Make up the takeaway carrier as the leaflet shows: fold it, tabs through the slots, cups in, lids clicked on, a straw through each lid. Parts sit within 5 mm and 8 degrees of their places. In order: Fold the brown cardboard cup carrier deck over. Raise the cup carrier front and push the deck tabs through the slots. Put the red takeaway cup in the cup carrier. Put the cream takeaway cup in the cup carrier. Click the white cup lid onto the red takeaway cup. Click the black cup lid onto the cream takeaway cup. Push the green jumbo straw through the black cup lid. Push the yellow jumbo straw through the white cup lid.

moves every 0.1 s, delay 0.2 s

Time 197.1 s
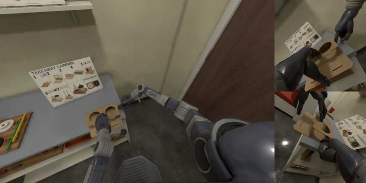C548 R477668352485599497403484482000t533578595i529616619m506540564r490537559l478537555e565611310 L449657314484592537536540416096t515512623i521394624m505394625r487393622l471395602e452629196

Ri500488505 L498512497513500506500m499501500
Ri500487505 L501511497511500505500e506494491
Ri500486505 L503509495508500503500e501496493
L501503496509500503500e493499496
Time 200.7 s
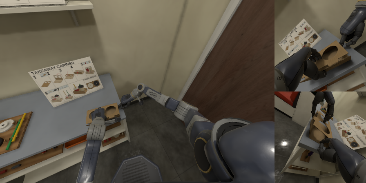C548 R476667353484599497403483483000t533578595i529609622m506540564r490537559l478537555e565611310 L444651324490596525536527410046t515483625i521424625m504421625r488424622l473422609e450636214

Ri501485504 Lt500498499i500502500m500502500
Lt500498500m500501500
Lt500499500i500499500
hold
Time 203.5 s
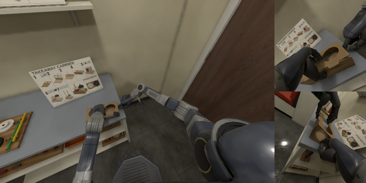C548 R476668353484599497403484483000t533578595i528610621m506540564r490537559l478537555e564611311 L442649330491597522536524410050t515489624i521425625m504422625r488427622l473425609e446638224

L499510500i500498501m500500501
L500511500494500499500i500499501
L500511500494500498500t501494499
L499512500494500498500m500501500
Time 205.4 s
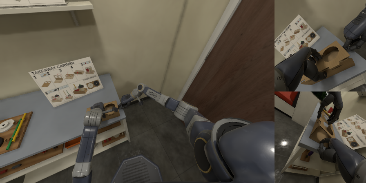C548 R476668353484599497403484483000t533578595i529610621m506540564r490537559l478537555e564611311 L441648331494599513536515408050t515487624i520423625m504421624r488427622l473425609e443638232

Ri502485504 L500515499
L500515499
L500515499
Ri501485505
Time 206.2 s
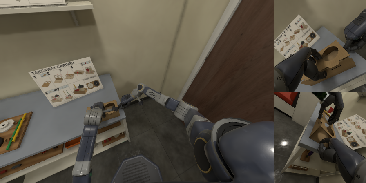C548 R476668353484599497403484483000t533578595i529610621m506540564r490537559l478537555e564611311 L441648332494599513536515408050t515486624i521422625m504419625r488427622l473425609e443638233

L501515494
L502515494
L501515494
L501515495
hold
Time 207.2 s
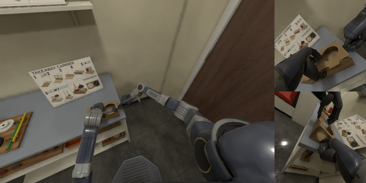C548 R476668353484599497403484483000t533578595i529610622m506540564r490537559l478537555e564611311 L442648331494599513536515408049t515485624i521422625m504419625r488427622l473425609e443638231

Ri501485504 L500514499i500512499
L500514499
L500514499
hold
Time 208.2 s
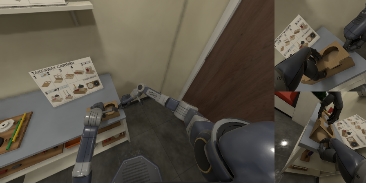C548 R476668353484599497403484483000t533578595i529610621m506540564r490537559l478537555e564611311 L441648331494599513536514408047t515484624i521423625m504421625r488428622l473425609e443638232

Ri501485503 L500513500
hold
L500513499
Ri501484504
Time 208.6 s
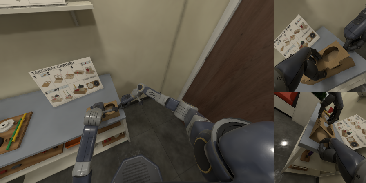C548 R476668353484599497403484483000t533578595i529610621m506540564r490537559l478537555e564611311 L441648332494599513536514408047t515484624i521423625m504421625r488428622l473425609e443638233

Ri501485504
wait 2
Ri501485505 L500513497
L501513496
Ri500484505
L501513496
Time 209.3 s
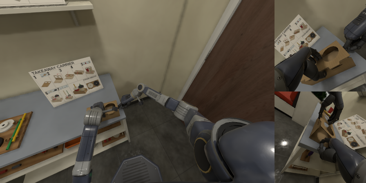C548 R476668353484599497403484483000t533578595i529610621m506540564r490537559l478537555e564611311 L441648331494599513536514408047t515484624i521423625m504420625r488428622l473425609e443638232

hold
Ri501484504
hold
hold
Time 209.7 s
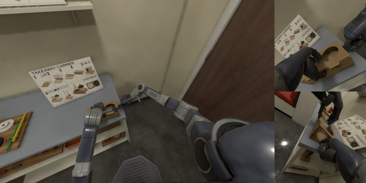C548 R476667353484599497403484483000t533578595i529609622m506540564r490537559l478537555e564611311 L442648331494599513536514408047t515484624i521423625m504421625r488428622l473425609e443638232

Lt502471493i500515498
Ri501485504 L500512499t502470493i500516498m500510499
Lt503469492i500517497m500512498r500502500l499502500
L499512500
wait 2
L500512499
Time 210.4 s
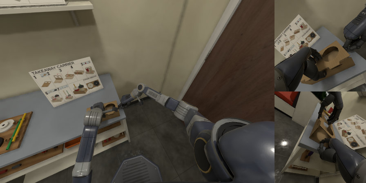C548 R476667353484599497403484483000t533578595i528609622m506540564r490537559l478537555e564611311 L441648331494599513536514408047t515484624i521423625m504422624r488430622l472427609e443638232

Ri501486504
hold
hold
Ri502486504 L500508498500503500500t502472493i500515497m501508499r500498500l500499500
L500505497504506501500t501486498i500505500m501501501r500493500l501495501
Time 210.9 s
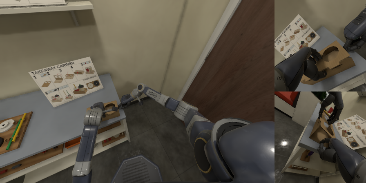C548 R476667353484599497403484483000t533578595i529610622m506540564r490537559l478537555e564611311 L441648331494599513536514408046t515484625i521423625m503423624r488430622l472427609e443638233

L500502495503504501500t500504500i500494501m500493501r500487500l500487500
L500500495501501500500t499512500i500489501m500490501r500487500l501490500
L501500494501500500500t499514500i500488500m500491501
Ri500485503 L502500493502500501500t499510500i500492500l500496499
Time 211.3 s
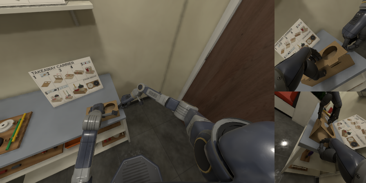C548 R476667353484599497403483483000t533578595i530610621m506540564r490537559l478537555e565611310 L442648330493598519531520407053t516486624i521419626m504418625r488417622l473416610e446638226

L502502492503500501500i500498500m500498500
L502503493503500501500i500501500
L501503494503500501500t500493500m500501500r500504500l500503500
Ri499484504 L501503496t501482500i500506500m500505500
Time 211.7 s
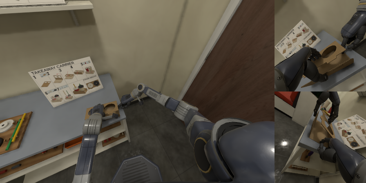C548 R476668353484599497403484483000t533578595i530610621m506540564r490537559l478537555e565611310 L443648327492597523531525408069t515497624i521413626m504412625r488414622l473412609e448637219

L501502498501500500500t502472497i500512499m500508499
Lt501476497
Ri499484505 Lt501486497i500509499m500508499r500502500l500502500
Lt500495499i500506500m500507500r500510500l500510500
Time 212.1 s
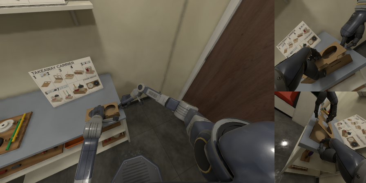C548 R476668353484599497403484483000t533578595i529609621m506540564r490537559l478537555e565611310 L443649326491596525531527409038t516474623i521422625m504419624r488418622l473416609e450637217

Lt500500501i500504500r500510500l500510500
Ri500485505 Lt500501500r500508500l500508500
Lt500501500m500504500r500505500l500504500
Ri500485504 Lt500501500
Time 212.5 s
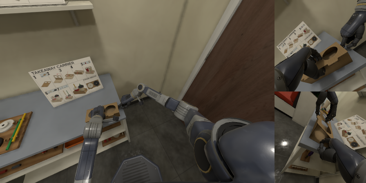C548 R476667353484599497403483483000t533578595i529609622m506540564r490537559l478537555e565611310 L443649326491596526531527409034t516475624i521426625m504424625r488428622l473426609e449637217

Ri500486504 Lt500501500
Li500499500l499501500
Lt500501500
Lt500501501
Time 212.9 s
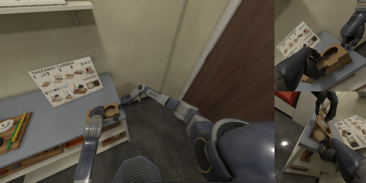C548 R476667353484599497403483483000t533578595i529609622m506540564r490537559l478537555e565611310 L443649326491596526531527409035t515477623i521427625m504426625r488431622l473428609e449637217

Ri500487503 Lt500502501i500498501m500499501r500498500l500499500
Lt500507501i500494501m500494501r500491500l500493501
Ri500486503 Lt500512500i500490500m500489500r500487500l500485500
Lt500512500i500490500m500489500r500486500l501488500
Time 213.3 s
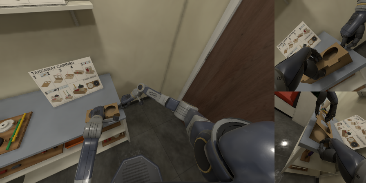C548 R476668353484599497403483483000t533578595i529610621m506540564r490537559l478537555e565611310 L443649326491596525531527409042t515481625i521423626m504425625r488428622l472426610e449637217

Lt500509500m500491500
Lt500505500m500494500l500497500
Ri500485504 Ll500497500
Lt500501499
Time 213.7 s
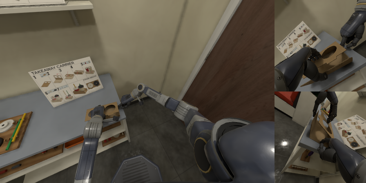C548 R476668353484599497403484483000t533578595i529610621m506540564r490537559l478537555e565611310 L443649326491596525531527409067t515495625i521413626m504413625r488414622l473413610e449637217

Ri500485505 Lt500493500i500502500m500501500r500504500l500504500
Lt500491500i500503500m500502500l500504500
Li500504500m500503500l499503499
Lt500492500i500505500m500504500r500503500l499500498
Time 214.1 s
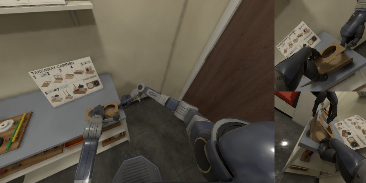C548 R476668353484599497403483483000t533578595i529610621m506540564r490537559l478537555e565611310 L443649326491596525531527409063t515492624i521414626m504413625r488417622l474417611e449637217

Lt500492500i500506500m500505500r500503500l499501498
Lt500491499i500506499m500505500r500504500l500502499
Lt500494499m500504500r500504500l500504500
Li500503500m500504500r500505500l500505500
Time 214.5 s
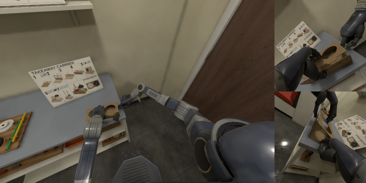C548 R476667353484599497403483483000t533578595i529610622m506540564r490537559l478537555e565611310 L443649326491596525531527409050t515484624i521420625m504418625r488421622l473419609e449637217

Ri500486504 Lt500499500r500505500l500504500
Lm500503500l500503500
Li500501500
L500500499502500501500t500501500i500499500m500501500r500499500l500499501
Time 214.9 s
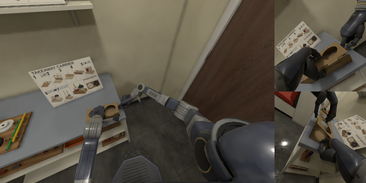C548 R476667353484599497403483483000t533578595i529610622m506540564r490537559l478537555e565611310 L443649326491596525531527409046t515483624i521423625m504421625r488426622l473424609e449637217

L500499497505500502500t500506500i500494500m500495500r500492500l499492501
L501499496505500502500t500510500i500490500m500491500r500486500l500487500
Ri500486503 L501499495504500501500t500510500i500491500m500491500r500487500l501491500
L501500496501500500500t500507500m500494500
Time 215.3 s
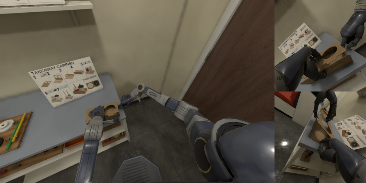C548 R476667353484599497403483483000t533578595i529610622m506540564r490537559l478537555e565611310 L443649325489595530530532410057t515489624i521417625m504416625r488419622l472415610e451636213

L500501498498500499500t500505500l500497499
Ri500485504 Lt500502500m500500501
Lt500499500m500501500
L500500500499500500500
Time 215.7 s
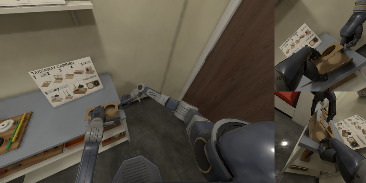C548 R476668353484599497403484483000t533578595i529610621m506540564r490537559l478537555e565611310 L443649324490595530530532410071t515497624i521412625m504411625r488411622l473410609e451636212

Ri499484504 Lt500498500
Lt500498500
Ri499484505 Lt500497500
L499501501497500499500
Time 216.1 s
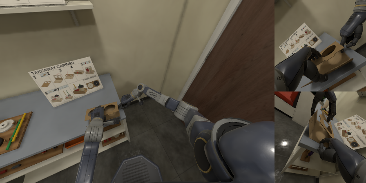C548 R476668352484599497403483483000t533578595i529610621m506540564r490537559l478537555e565611310 L443649324489595529530531410070t515496624i521412625m504411625r488411622l473409609e451636212

L499502502493500497500
Ri500485504 L498503503491500497500t500498501
L498504504490500497500
L499504504491500497500
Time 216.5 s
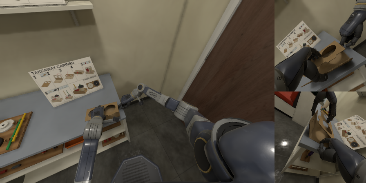C548 R476668353484599497403483483000t533578595i529610621m506540564r490537559l478537555e565611310 L443650325492597521531523408068t515495624i521412625m504412625r488411622l473409609e449637218

L499502503493500498500
hold
L500501500499500499500
Lm501499501
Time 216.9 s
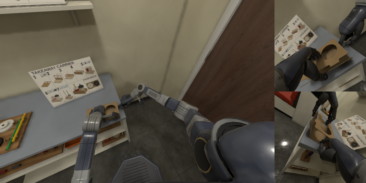C548 R476667353484599497403483483000t533578595i529609621m506540564r490537559l478537555e565611310 L443650326495599512532513406067t515494625i521412625m504413625r488411622l473409609e446638225

Lt500500499m501498501
hold
Ri500486504 Li500502500m500499500r500501500l500502501
Lt500498500m500501500r500507500l500507501
L499500501t500493500i500503500m500502500l500507500
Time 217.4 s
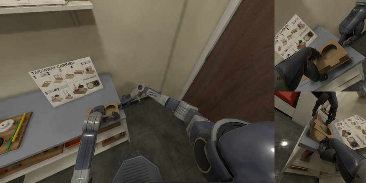C548 R476667353484599497403483483000t533578595i529609621m506540564r490537559l478537555e565611310 L443651326496599512532512406067t515494624i521412625m504413625r488411622l473409609e446638225

Lt500489500i500505500m500503500
L499501501t500489500
L500501501t500495500i500502500
Lt500494500i500503500m500505500r500504500l499503500
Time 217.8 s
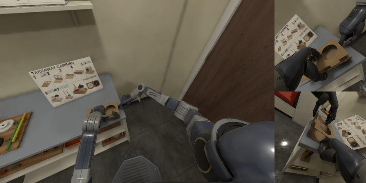C548 R476668353484599497403483483000t533578595i529610621m506540564r490537559l478537555e565611310 L443651326496599512532512406058t515489624i521417625m504414625r488418622l473417609e446638226

L499501501t500497500i500502500m500504500
Li500501500
Lt500498500i500499500
Li500498500
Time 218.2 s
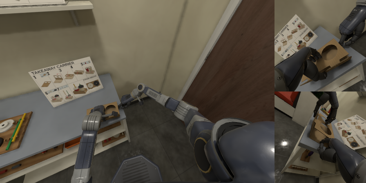C548 R476668353484599497403483483000t533578595i529610621m506540564r490537559l478537555e565611310 L443650326496599512532513406057t515489624i521419625m504415625r488421622l472419609e446638226

Lt500498500m500502500
L500501501499500500500t500498500
L499501502
Ri500486504 L499502502499500499500t500498500
L499502502498500499500
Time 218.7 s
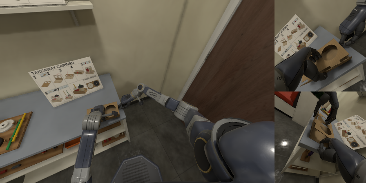C548 R476668353484599497403483483000t533578595i529610621m506540564r490537559l478537555e565611310 L443650327495599511532512406059t515491624i521417625m504416625r488422622l472420609e445638227

hold
L499503501498500499500t500497500
L499503501497500499500
L499503501497500499500
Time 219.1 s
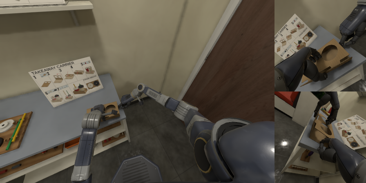C548 R476668353484599497403483483000t533578595i529610621m506540564r490537559l478537555e565611311 L442650327496599510532510406060t515492624i521417625m504417625r488422622l472420609e445638229

L499502501498500499500
L500503501497500499500
hold
hold
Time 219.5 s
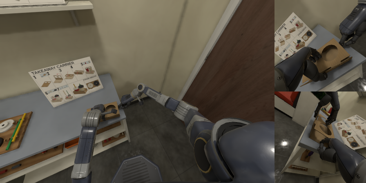C548 R476668353484599497403483483000t533578595i529610621m506540564r490537559l478537555e565611311 L442651328497600507532507405059t515491624i521417625m504418625r488422622l472420609e444638231

L499504501
L499505503
L498505504
L498505504
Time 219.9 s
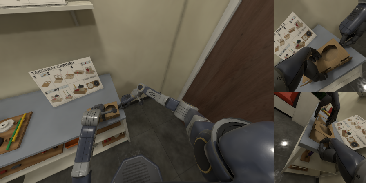C548 R476668353484599497403483483000t533578595i529610621m506540564r490537559l478537555e564611311 L442651329497600507532507405058t515491624i521418625m504418625r488422622l472420609e443638232

Ri500487504
hold
hold
Ri500486504 L499505501t500496500
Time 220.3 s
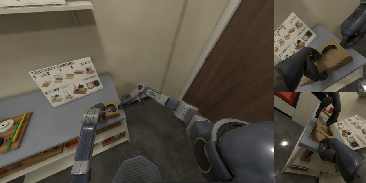C548 R476668353484599497403484483000t533578595i529610621m506540564r490537559l478537555e564611311 L442650330497600507532507405058t515491624i521418625m504418625r488422622l472420609e443638233

Lt501490499i500503500m500501500
L499505502t501484499i500506500m500503500
Lt501481498i500508500m500504500
L499505501
L499505501t501482497i500510499m500506499r500504499l500504500
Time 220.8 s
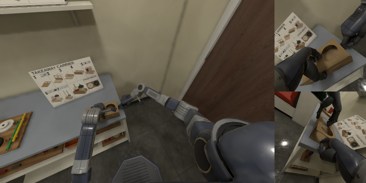C548 R476668353484599497403484483000t533578595i529610621m506540564r490537559l478537555e564611311 L441650330497600507532507405051t515485624i521419625m504420625r488422622l472420609e443638234

hold
Lr500503500
hold
hold
